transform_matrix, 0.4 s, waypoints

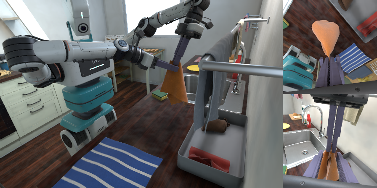R 531 106 1217, 53 73 -42, 81 -59 0, 41. L 540 118 1239, -24 -34 -91, 81 -58 0, 3. Base. Camera 823 -566 1444, -52 73 -44, 83 55 -6
right matrix: 0.250 0.809 0.533 0.531 0.340 -0.588 0.734 0.106 0.907 -0.003 -0.422 1.217; gripper: 0.041
left matrix: 0.529 0.814 -0.241 0.540 0.738 -0.581 -0.342 0.118 -0.418 0.003 -0.908 1.239; gripper: 0.003
base: 0.000 0.000 0.000

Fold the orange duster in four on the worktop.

right matrix: 0.250 0.808 0.534 0.531 0.340 -0.590 0.733 0.105 0.907 -0.002 -0.422 1.217; gripper: 0.032
left matrix: 0.530 0.813 -0.241 0.540 0.738 -0.582 -0.342 0.118 -0.418 0.004 -0.908 1.239; gripper: 0.004
